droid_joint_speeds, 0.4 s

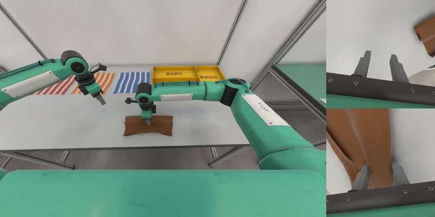R joints 77 9 -92 100 76 -89 1, 469 83 821, 0 0 -100, 100 1 0, 43. L joints 84 64 -82 115 89 -93 7, 517 330 932, 1 -1 -100, -69 -72 0, 39. Torso joints 574. Base. Head 0 52. Camera 131 2 1357, 61 0 -79, 0 -100 0

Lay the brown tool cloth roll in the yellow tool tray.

[0.04, 0.00, 0.05, 0.02, 0.05, -0.05, 0.01, 0.70, 0.00, 0.00, 0.00, 0.00, 0.00, 0.00, 0.00, 0.64, 0.000, 0.000, 0.000, 0.000, 0.00, 0.00]
